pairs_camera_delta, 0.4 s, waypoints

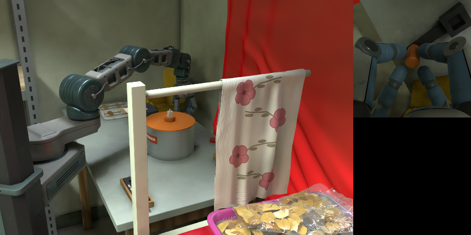R 41 -25 1725, 9 88 47, -78 -23 58, 30, tips 0 -24 158, 25 0 157, 0 25 157, -25 0 158. Base. Camera 1421, 1 -93 -37

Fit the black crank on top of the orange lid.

position x=-1 y=+13 z=+5 rotation rx=+0.1 ry=+0.0 rz=-0.1 grip=-14 thumb thumb_x=+0 thumb_y=+9 thumb_z=+0 index index_x=-7 index_y=+0 index_z=+0 middle middle_x=+0 middle_y=-7 middle_z=+0 ring ring_x=+9 ring_y=+0 ring_z=+0 | base forward=+0 left=+0 turn_left=+0.0
